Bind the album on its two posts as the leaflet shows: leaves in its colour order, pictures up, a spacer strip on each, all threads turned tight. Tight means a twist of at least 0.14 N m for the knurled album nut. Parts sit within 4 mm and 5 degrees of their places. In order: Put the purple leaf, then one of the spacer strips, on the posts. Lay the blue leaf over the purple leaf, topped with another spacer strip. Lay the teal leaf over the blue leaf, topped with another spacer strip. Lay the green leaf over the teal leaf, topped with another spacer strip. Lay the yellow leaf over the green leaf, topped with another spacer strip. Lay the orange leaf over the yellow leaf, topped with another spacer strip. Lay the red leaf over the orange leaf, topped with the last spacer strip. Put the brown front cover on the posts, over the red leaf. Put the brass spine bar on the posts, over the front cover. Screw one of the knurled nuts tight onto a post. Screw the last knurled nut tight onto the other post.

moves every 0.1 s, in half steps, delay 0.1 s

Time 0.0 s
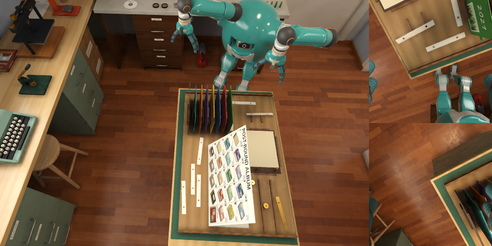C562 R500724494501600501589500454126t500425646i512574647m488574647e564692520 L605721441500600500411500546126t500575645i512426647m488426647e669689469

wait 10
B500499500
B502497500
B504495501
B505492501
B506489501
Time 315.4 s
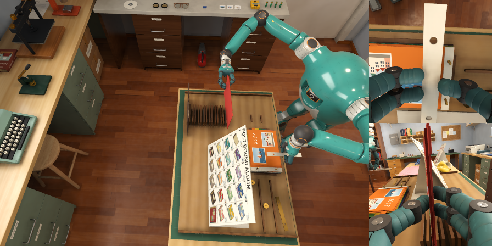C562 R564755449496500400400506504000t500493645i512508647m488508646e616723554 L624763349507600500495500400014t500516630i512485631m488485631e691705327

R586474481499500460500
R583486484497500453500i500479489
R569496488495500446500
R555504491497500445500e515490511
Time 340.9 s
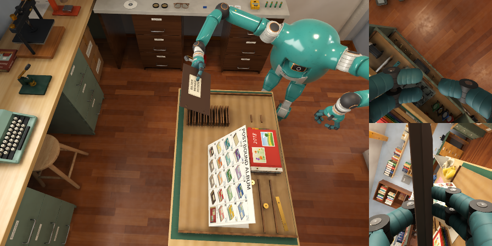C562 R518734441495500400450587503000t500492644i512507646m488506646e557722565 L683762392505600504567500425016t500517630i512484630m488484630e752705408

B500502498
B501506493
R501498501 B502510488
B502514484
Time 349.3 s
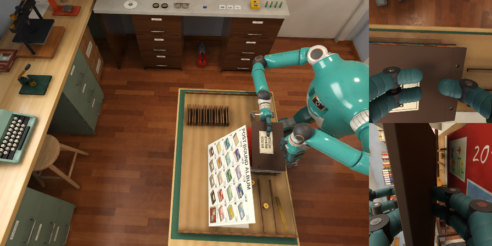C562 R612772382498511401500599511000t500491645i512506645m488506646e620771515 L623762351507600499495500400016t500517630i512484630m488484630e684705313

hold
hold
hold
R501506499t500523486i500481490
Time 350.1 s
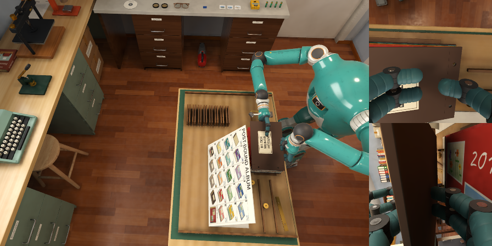C562 R611774382499512401499599512000t500491644i512506645m488506646e620771515 L623762351507600499495500400016t500517630i512484630m488484630e684705313

R500514500
R500508500
hold
hold
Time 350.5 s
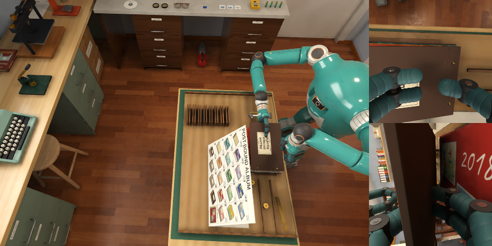C562 R611777382499512401500599512000t500491644i512506645m488506646e620771515 L623762351507600499495500400016t500517630i512484630m488484630e684705313

hold
R501496501508500500500t500513494i500490496m500492497
R501494501514500499500t500499500i500499500m500499500
R501494501516500501500t500498500i500501500m500501500
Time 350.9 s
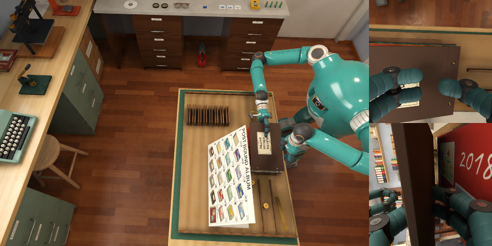C562 R611776382499517401500599517000t500491645i512507646m488507646e620771515 L623762351507600499495500400016t500517630i512484630m488484630e684705313

R500496506514500499500t500497500i500503500m500502500
R499496513511500500500t500497499i500504499m500504499
R501498523508500500500t500493500i500508500m500509500e496472519
R502502530507500498500i500509500m500510500e500474527
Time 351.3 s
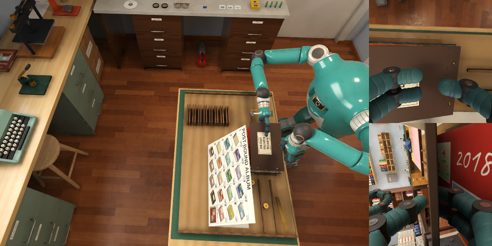C562 R612776385499526403500597526009t500486645i512512646m488512646e619766516 L623762351507600499495500400016t500517630i512484630m488484630e684705313

R501502531507500498500i500509500m500509500
R501504531506500500500i500506500m500506500
R500504530508500500500i500503500
R501508525518500498500t500499500i500499500
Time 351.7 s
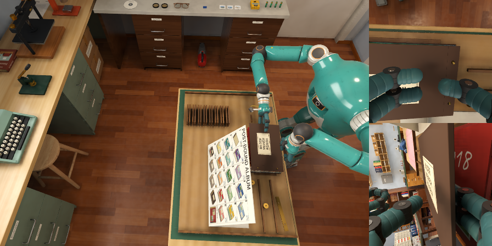C562 R612777392499531405500595531023t500482645i512521646m488522647e619763522 L623762351507600499495500400016t500517630i512484630m488484630e684705313

R502512518528498499500i500497500m500499499
R501516514534500499500m500498499
R501516514537500499500i500497500m500497499
R501512517534500499500i500497500m500497500
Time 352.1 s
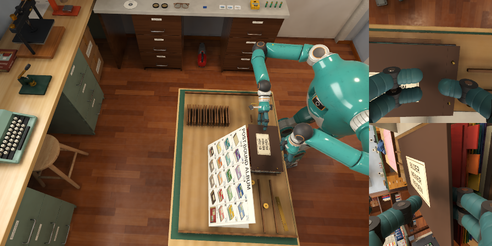C562 R612781395499552415501585552022t500481645i512519647m488521646e617755520 L623762351507600499495500400016t500517630i512484630m488484630e684705313

R501504520528500499500i500497500m500496500
R501498523521500498500i500498500
R501494525517500499500i500499500m500497500
R501490528i500501500m500497500e503474517
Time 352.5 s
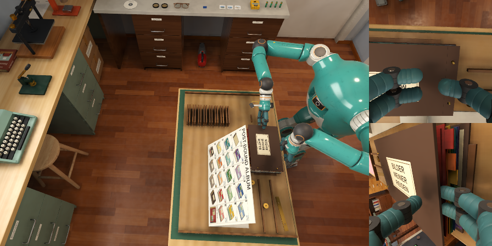C562 R612782400500566425502575566020t500481645i512517647m488519646e616748519 L623762351507600499495500400016t500517630i512484630m488484630e684705313

R501484531m500498500
R503476538490500499500m500500501
R503470544479500499500m500501500
R502468545473500502500
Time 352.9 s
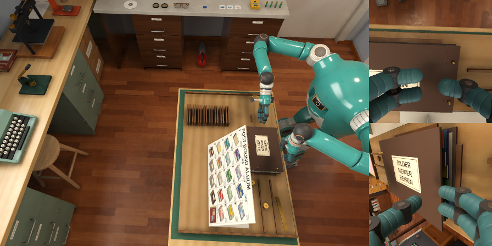C562 R613777408500561421502579561020t500481645i512518647m488517647e620746529 L623762351507600499495500400016t500517630i512484630m488484630e684705313

R501470540473498502500
R501482525483498501500
R500496508493500499500
hold
